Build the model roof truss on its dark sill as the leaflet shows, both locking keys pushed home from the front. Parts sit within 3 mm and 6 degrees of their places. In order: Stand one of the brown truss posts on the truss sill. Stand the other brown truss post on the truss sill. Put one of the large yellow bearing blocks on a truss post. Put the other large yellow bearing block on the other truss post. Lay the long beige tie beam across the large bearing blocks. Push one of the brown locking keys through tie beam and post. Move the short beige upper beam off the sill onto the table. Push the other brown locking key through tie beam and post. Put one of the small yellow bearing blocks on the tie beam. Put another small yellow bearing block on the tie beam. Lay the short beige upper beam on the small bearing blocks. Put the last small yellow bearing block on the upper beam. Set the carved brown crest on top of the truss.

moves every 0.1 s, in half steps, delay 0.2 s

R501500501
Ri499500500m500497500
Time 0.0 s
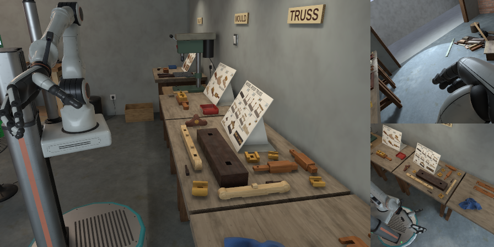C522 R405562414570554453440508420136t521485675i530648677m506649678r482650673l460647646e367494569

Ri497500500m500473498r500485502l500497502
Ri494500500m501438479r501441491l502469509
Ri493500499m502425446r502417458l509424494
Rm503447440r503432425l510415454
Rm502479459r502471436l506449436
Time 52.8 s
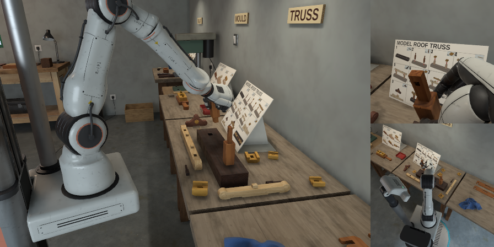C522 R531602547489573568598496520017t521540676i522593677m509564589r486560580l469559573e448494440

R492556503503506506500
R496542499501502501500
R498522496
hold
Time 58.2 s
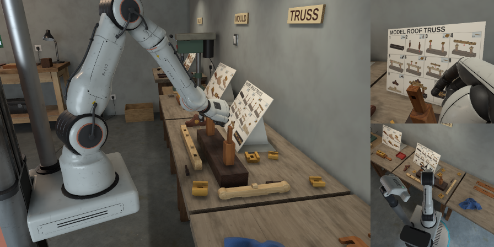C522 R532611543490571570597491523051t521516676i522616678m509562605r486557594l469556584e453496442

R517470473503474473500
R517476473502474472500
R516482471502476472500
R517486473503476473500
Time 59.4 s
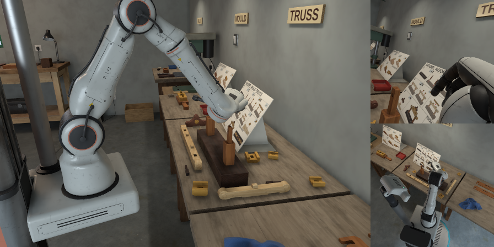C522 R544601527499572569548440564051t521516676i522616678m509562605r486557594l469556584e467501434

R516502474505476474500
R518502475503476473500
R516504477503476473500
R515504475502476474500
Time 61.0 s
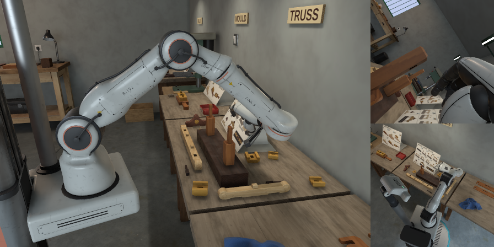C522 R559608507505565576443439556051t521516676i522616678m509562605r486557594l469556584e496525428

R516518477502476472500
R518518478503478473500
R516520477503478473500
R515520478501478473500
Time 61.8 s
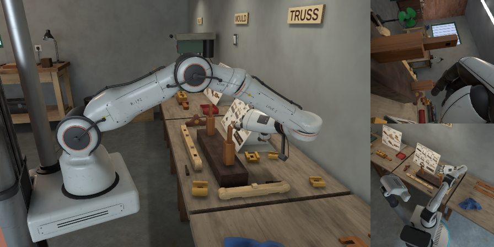C522 R566617498504560580410467529051t521516676i522616678m509562605r486557594l469556584e504538428

R516532480502478472500
R516536482501480473500
R515540487501482476500
R511540494501486479500
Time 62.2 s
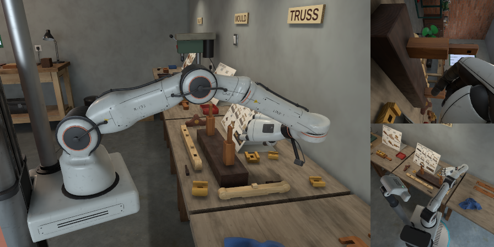C522 R571625493502557582401489510051t521516676i522616678m509562605r486557594l469556584e508548428

R506536503500490486500
R502526507
R500512506
hold
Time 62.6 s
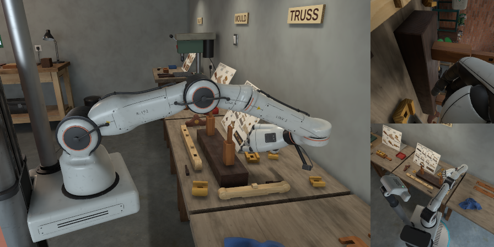C522 R573633493501556583400499502051t521516676i522616678m509562605r486557594l469556584e509555429

R499496499
hold
R499504504t500503500i500498500
R499514513t501512499i501489499m500500497r500501497l501500498
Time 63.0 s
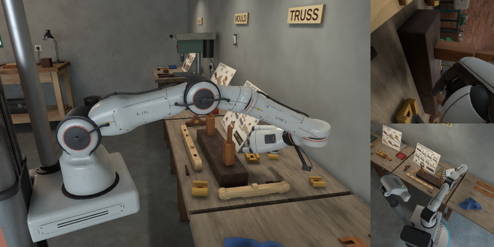C522 R573633493502557582400500502051t521516676i522616678m509562605r486557594l469556584e509555429

R498524523t500503500i500497500m501500500r500501500l501500500
R500534533500500497500m500500501r500500501
R498540537
R498538534
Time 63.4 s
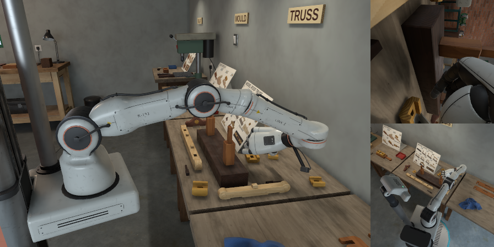C522 R573638498502557582400500502044t521522676i522612678m509562605r486557594l470556584e510560432

R499530527
R499520518
R499512513
hold
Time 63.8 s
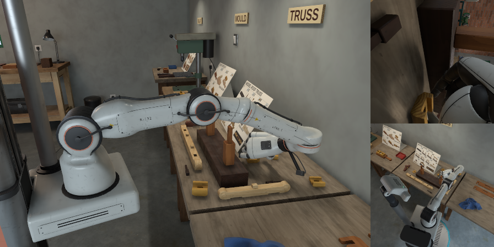C522 R573645504502557582400500502046t521520676i522613678m509562605r486557594l470556584e511567435

hold
hold
Rt500506500i500495500
Rt500512500i500489500
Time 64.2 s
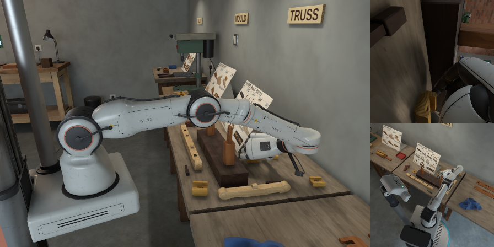C522 R573646505502557582400500502046t521520676i522613678m509562605r486557594l470556584e511567435

Rt500512500i500488500
Rt500501500i500498500
Rt501505499i501494499m500500498r500500497l500500499
Rt501513497i501486497m500499495r500500496l500500496
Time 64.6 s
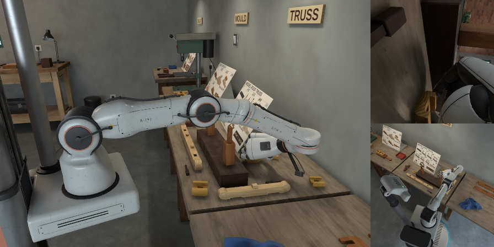C522 R573646505502557582400500502033t521529677i522604678m509562605r486557594l470556584e511567435

Rt501518497i501483497r500500496l501500496
Ri501484497m500500495r500500496l501501496
Rt501518497i502482497m500500495r500500496l501501496
Ri502481496m500500496r499500496
Rm500500496r499501496l500501497
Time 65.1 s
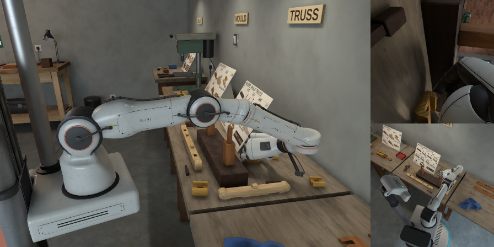C522 R573646505502557582400500502030t522531676i521603678m509561600r486557589l470556580e511567435

Rm500500496r500501496l500501497
Rm500500496r500501496l500501497
Rm500501496r500501497l500501497
hold
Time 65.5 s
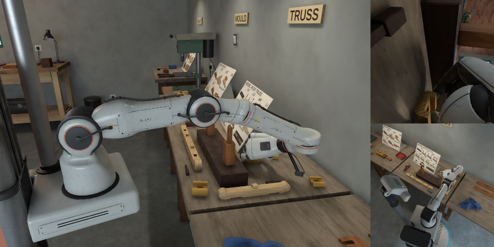C522 R573646505502557582400500502030t521531676i521602678m509561593r486557583l470558575e511567435

R497500500m500502498r499502498l500501499
hold
hold
Rr500502499
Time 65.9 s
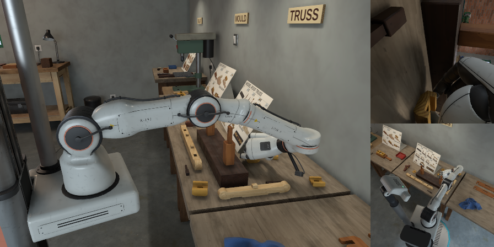C522 R573646505502557582400501502031t521531676i521602678m509563590r486559580l469559573e511567435

hold
R497494500
R497478500
R497458500
R494434503
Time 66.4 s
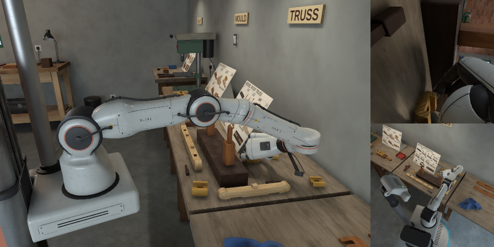C522 R573645505502557582400500502031t521531676i521602678m509564589r486561580l469559572e510566435

R489416506
R482408513500498500500
R475404521500496500500
R467408529500494500500
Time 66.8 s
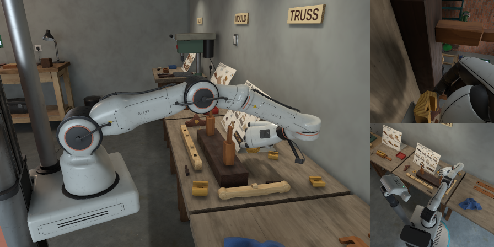C522 R571628507503557582400501503031t521531676i521602678m509564589r486561579l469559572e507552436

R460412540500494500500
R455418545501494501500
R451422547501492501500
R448426550500492503500
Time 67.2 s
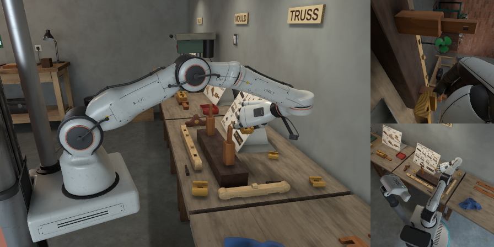C522 R563610515500557582400502499031t521531676i521602678m509564589r486561579l469559572e501537439

R447432551500492503500
R445434556501492501500
R443436559501490501500
R440440559501490501500
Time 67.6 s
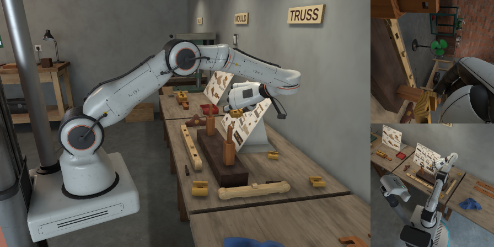C522 R552595526496558582400501494031t521531676i521602678m509564589r486561579l469559572e493527443

R438444560500490500500
R438450560500492500500
R436460563501492501500
R444490554t500518496
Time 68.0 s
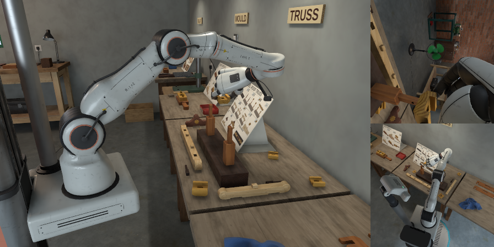C522 R540584538491558581401501489031t521531676i521602678m509564589r486561579l469559572e488523447

R459518538503496500500
R478534518
R490534505501498501500
R498520496
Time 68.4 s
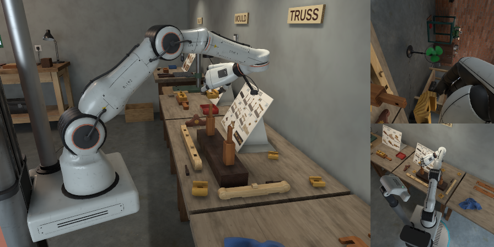C522 R530584548489558581401501485031t520531676i521602678m509564589r486561580l469559572e483520452

hold
hold
hold
hold
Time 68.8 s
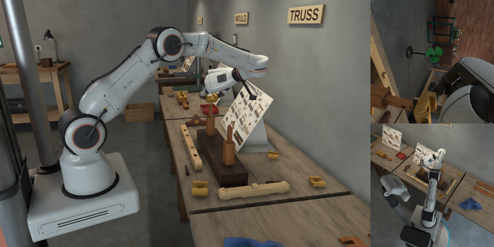C522 R529588549488557581401501485031t520531676i521602678m509564589r486561580l469559572e483521453

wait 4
R500502497
R500506497
R500508497
R500508497
R499508499
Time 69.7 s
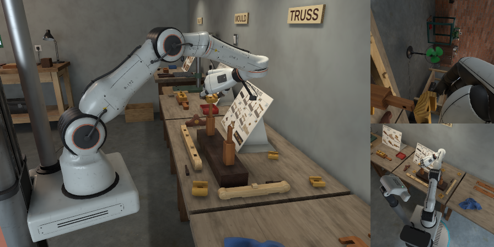C522 R529589549488557581401501485031t520531676i521602678m509564589r486561580l469559572e484521453

R499508499
R497506497
R498504496
R498504496
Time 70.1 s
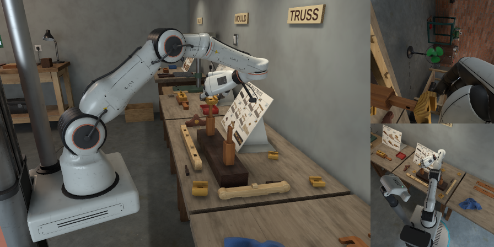C522 R529591549488557581401501485031t520531676i521602678m509564589r486561580l469559572e484522454

R500504497
R499502499
hold
hold
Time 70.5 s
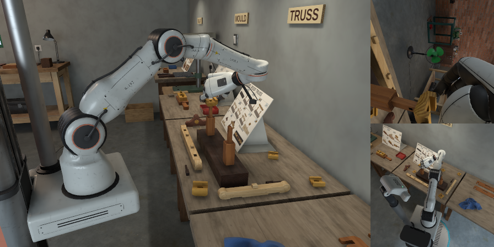C522 R529593548488557581401501485031t520531676i521602678m509564589r486561580l469559572e484522454

hold
R500512497
R500526497
R500534497
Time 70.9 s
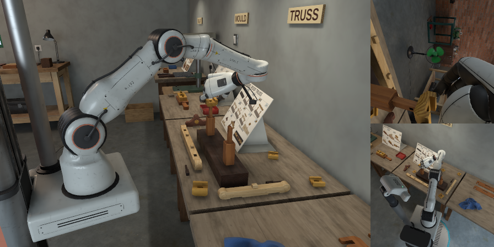C522 R529593549488557581401501485031t520531676i521602678m509564589r486561579l469559572e484522454

R498532496
R498532496
R499530499
R499526499
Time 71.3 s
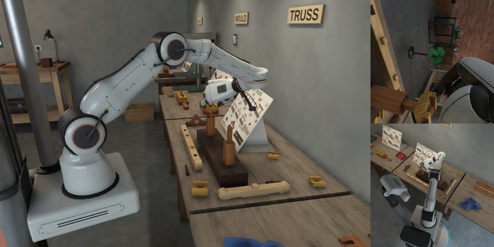C522 R529601548488557581401501484031t520531676i521602678m509564589r486561580l469559572e486525455

R497520497
R498514496
R500510497
R500506497
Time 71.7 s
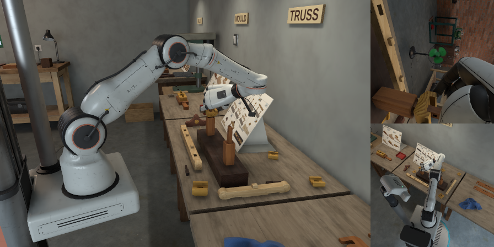C522 R529607549488557581401500485031t520531676i521602678m509564589r486561580l469559572e487527455

R499502499
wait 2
Rt501509499i501491499
Rt501500500i501500500
Rt500499500i500501500
Rt500499500i500501500
Rt500498500i500502500
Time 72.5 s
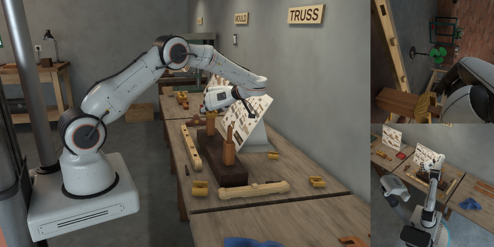C522 R530608549488557581401501485034t520529676i521604678m509564589r486561580l469559572e488527456

Rt500498500i500502500
Rt501491500i500508500m500499506r500500504l501498503
Rt501491500i500509500m500498510r500499506l500498504
Rm500498511r500495507l501497508
R498498496m500500508r500497507l500499505
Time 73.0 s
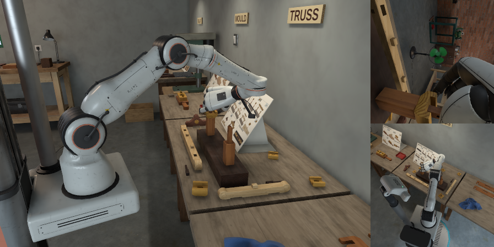C522 R529608549488557581401501485045t521521676i521612678m509562595r486560583l469558575e488527456

Rm500500506r500501505
Rr500501505l501500502
Rm500500502l501500502
Rl501500502
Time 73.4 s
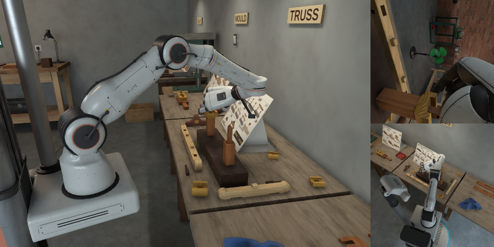C522 R529608548488557581401501485048t521519676i521614678m509561605r486558591l469556581e487527455

Rr500499501l500500502
Rr500499501
R500488492499500501500l500499502
R501474482497500500500l501499501
R505454472
R505438466
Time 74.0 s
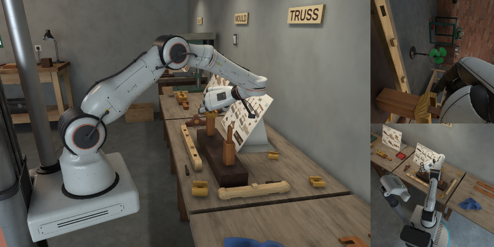C522 R529607548487558581401500485048t521519676i521614678m509562605r486557594l469556584e487527455

R504426463
R503426467
R502438474
R502454480501500501500
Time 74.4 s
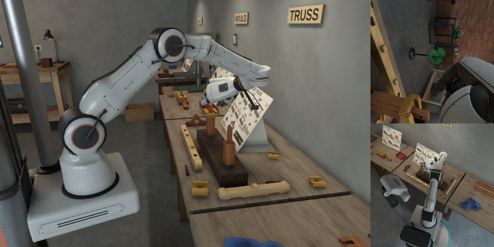C522 R531593540488559580401501485048t521519676i521615678m509562605r486557594l470555584e484519450

R501472487
R498488493
hold
hold
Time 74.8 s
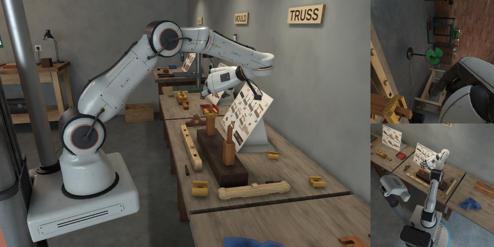C522 R531585537488558580401500485048t521519676i521615678m509562605r486557594l470555584e482517448

hold
hold
B500505500
B500514500
B501524500
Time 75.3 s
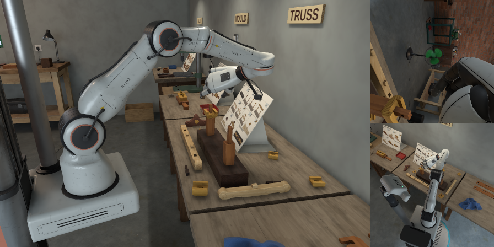C522 R531585537488558581401500485048t521519676i521615678m509562605r486557594l470555584e482517448

B501534500
B502542500
B502550500
B502556500
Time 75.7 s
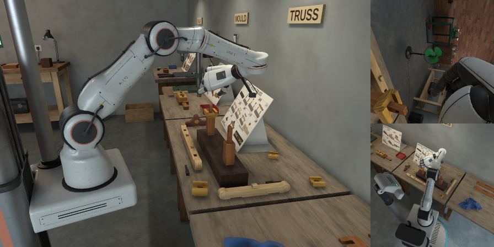C522 R526585550488558581401500485048t521519676i521615678m509562605r486557594l470555584e477517461

B502561500
B502566500
B502569500
B502569501
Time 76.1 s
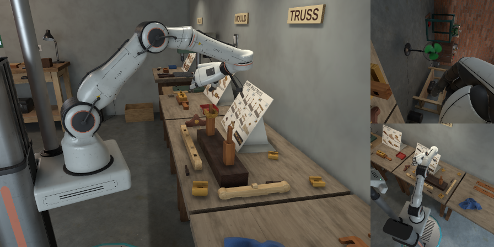C522 R516585574488558581401500485048t521519676i521615678m509562605r486557594l470555584e467517485

B502568501
B502567500
B502564500
B502559500
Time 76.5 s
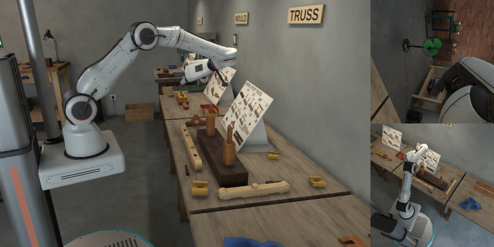C522 R505585602488558581401500485048t521519676i521615678m509562605r486557594l470555584e456517512

B502553500
B502545500
B501537500
B501528500
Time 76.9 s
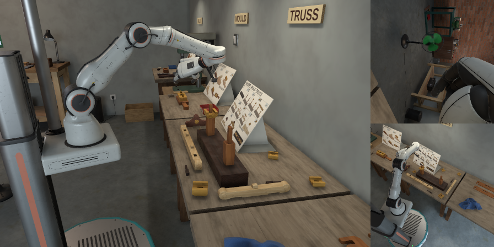C522 R496585622488558580401500485048t521519676i521615678m509562605r486557594l470555584e449517529

B501518500
B500509500
hold
hold
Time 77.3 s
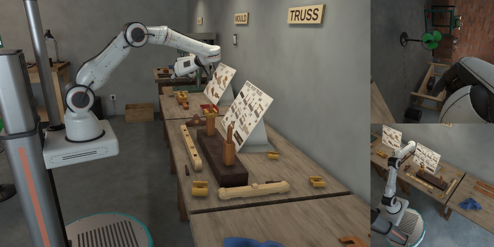C522 R493585632488558580401500485048t521519676i521615678m509562605r486557594l470555584e444517542

hold
hold
hold
hold
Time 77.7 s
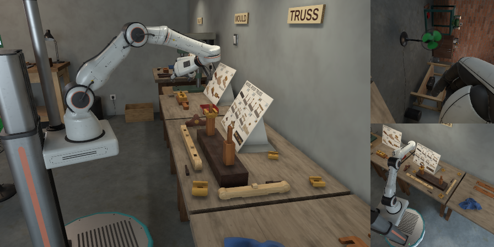C522 R492585631488558581401500485048t521519676i521615678m509562605r486557594l470555584e444517542

R496502477500506500500t500498500i500501500
R494504454500512500500i500502500
R495506427500520500500
R494510410500524500500
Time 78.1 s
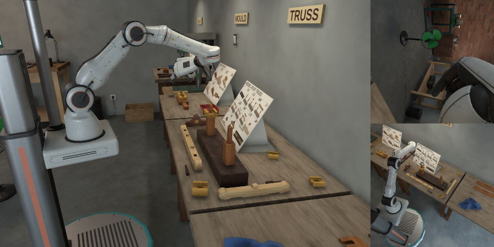C522 R492586627491558581401500489050t521517676i521615678m509562605r486557594l470555584e442513539

R492512400500526500500
R492514394499528499500
R492514397497528500500
R492516397497526500500
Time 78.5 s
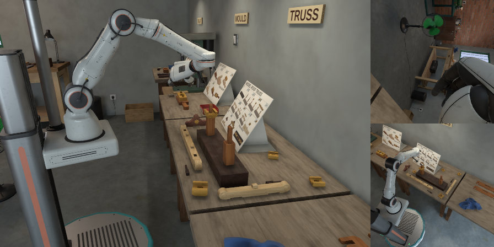C522 R492588607508557582400501510051t521517676i521616678m509562605r486557594l470555584e432502526

R492516397497528500500
R491516396497528500500
R491516396499528501500
R491516398499528501500
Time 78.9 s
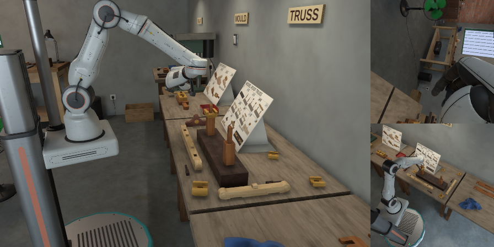C522 R492592584526558578405501531051t521517676i521616678m509562605r486557594l470555584e422495516

R492516400497530500500
R492516400497530500500
R494518398497530500500
R494518401497528500500
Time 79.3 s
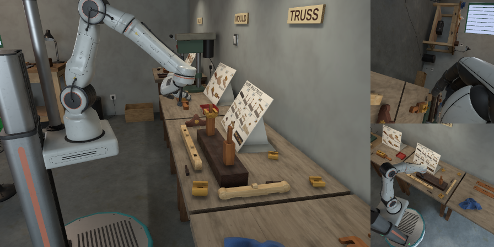C522 R491596561542557570414500552051t521517676i521616678m509562605r486557594l470555584e413492509

R495518400497530500500
R494518398497530500500
R495520403499530501500
R498520402499530501500
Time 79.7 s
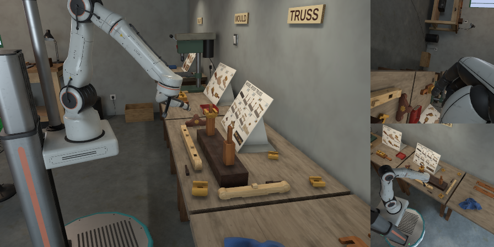C522 R491600539557557559428500569051t521517676i521616678m509562605r486557594l470555584e408491504

R497520401497530500500
R495522400497530500500
R497522401497532500500
R501522402499532501500
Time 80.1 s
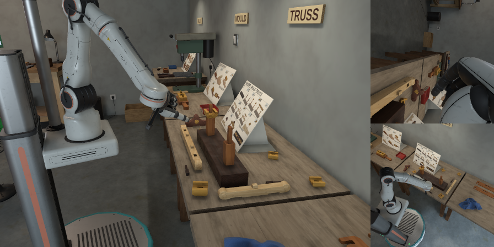C522 R490605516568557546444500583051t521517676i521616678m509562605r486557594l470555584e406491499

R500522404497530503500
R500524404496530502500
R500524404497530500500
R501524402499532501500
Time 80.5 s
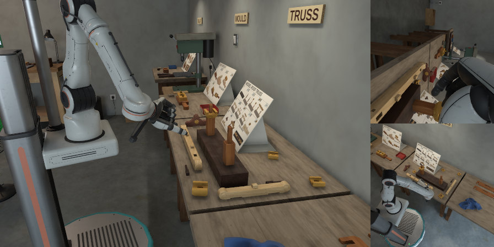C522 R490610494577557530464499593051t521517676i521616678m509562605r486557594l470555584e406492492

R502526404499532501500
R502528404497530500500
R504532405499530501500
R504534408499530501500
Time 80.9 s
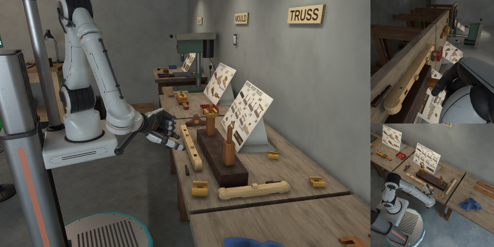C522 R491616472581557512486499599051t521517676i521616678m509562605r486557594l470555584e407495483

R506536415499528501500
R509536429499524501500
R514534453497516500500
R516530474497510500500
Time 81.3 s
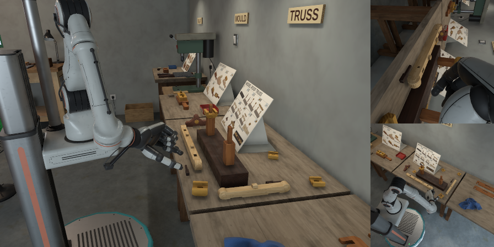C522 R491623455582557499503498600051t521517676i521616678m509562605r486557594l470555584e408499475

R511518491
R506506500
R501498501
hold
